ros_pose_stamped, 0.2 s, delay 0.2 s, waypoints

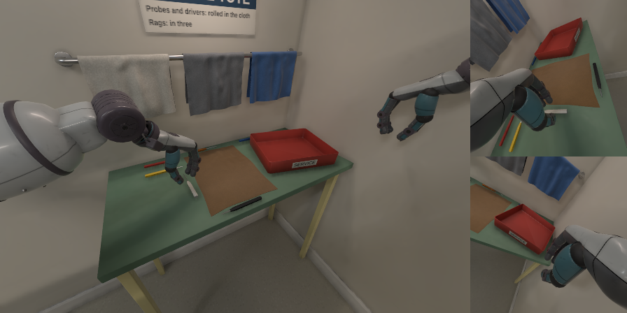R 574 -603 227, 0 0 -100, 100 0 0, 25, tips 22 36 152, 30 80 154, 6 82 154. L 719 -3 94, 0 0 -100, -65 76 0, 26, tips 22 -35 153, 30 -81 154, 6 -82 154. Base. Head -17 33. Camera 266 -26 439, 80 -25 -54, -29 -96 0
right_pose: {position: {x: 0.5738, y: -0.6029, z: 0.2266}, orientation: {x: 0.707, y: 0.707, z: 0.000, w: 0.000}}
right_gripper: {position: 0.0246}
right_thumb: {thumb_x: 0.0222, thumb_y: 0.0357, thumb_z: 0.1524}
right_index: {index_x: 0.0296, index_y: 0.0797, index_z: 0.1540}
right_middle: {middle_x: 0.0060, middle_y: 0.0818, middle_z: 0.1538}
left_pose: {position: {x: 0.7191, y: -0.0027, z: 0.0942}, orientation: {x: -0.345, y: 0.938, z: 0.001, w: 0.001}}
left_gripper: {position: 0.0260}
left_thumb: {thumb_x: 0.0216, thumb_y: -0.0351, thumb_z: 0.1525}
left_index: {index_x: 0.0297, index_y: -0.0810, index_z: 0.1541}
left_middle: {middle_x: 0.0055, middle_y: -0.0821, middle_z: 0.1542}
base: {forward: 0.0000, left: 0.0000, turn_left: 0.000}
head: {pan: -0.297, tilt: 0.576}

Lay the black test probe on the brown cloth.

right_pose: {position: {x: 0.5739, y: -0.6030, z: 0.2264}, orientation: {x: 0.707, y: 0.707, z: 0.000, w: 0.000}}
right_gripper: {position: 0.0300}
right_thumb: {thumb_x: 0.0212, thumb_y: 0.0322, thumb_z: 0.1533}
right_index: {index_x: 0.0297, index_y: 0.0833, index_z: 0.1547}
right_middle: {middle_x: 0.0060, middle_y: 0.0831, middle_z: 0.1543}
left_pose: {position: {x: 0.7334, y: -0.0071, z: 0.0742}, orientation: {x: -0.246, y: 0.969, z: 0.000, w: 0.003}}
left_gripper: {position: 0.0294}
left_thumb: {thumb_x: 0.0217, thumb_y: -0.0329, thumb_z: 0.1532}
left_index: {index_x: 0.0297, index_y: -0.0817, index_z: 0.1543}
left_middle: {middle_x: 0.0057, middle_y: -0.0836, middle_z: 0.1541}
base: {forward: 0.0002, left: 0.0004, turn_left: 0.000}
head: {pan: -0.299, tilt: 0.568}
